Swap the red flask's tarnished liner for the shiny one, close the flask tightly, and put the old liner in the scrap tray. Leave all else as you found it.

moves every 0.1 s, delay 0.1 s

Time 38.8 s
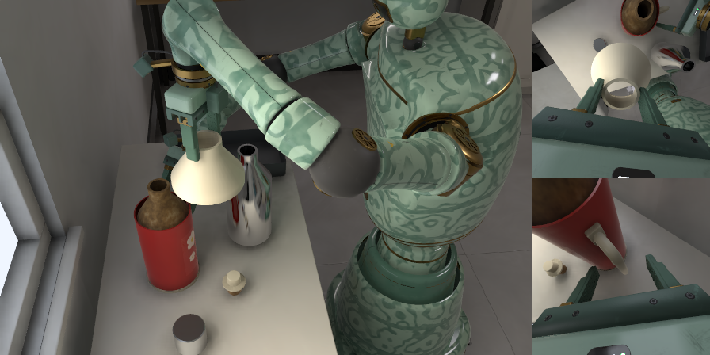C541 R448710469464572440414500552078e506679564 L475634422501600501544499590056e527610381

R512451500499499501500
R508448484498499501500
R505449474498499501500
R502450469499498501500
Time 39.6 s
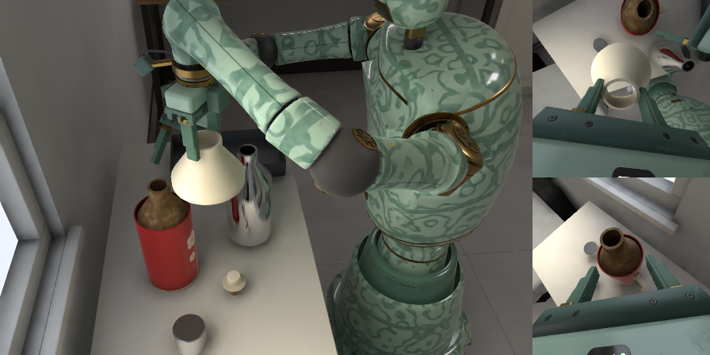C541 R452670451464568436413500549078e497658551 L476634422500600500544499590056e527610381

R501491494
hold
hold
hold
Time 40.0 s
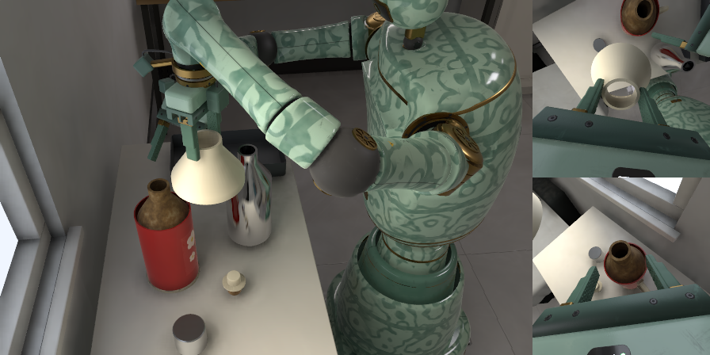C541 R452670450464568436413500549078e497656549 L476634422500600500544499590056e527610381

hold
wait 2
R497506493
R493513485
R491517481
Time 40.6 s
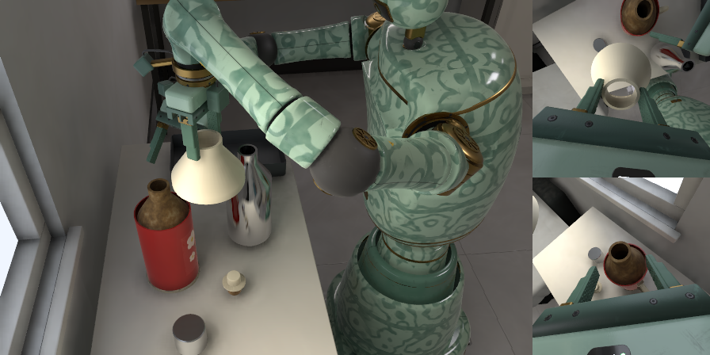C541 R450673446464568436413500549078e497658546 L476634422500600500544499590056e527610381

R491517482
R492516484
R493514485
R496508491
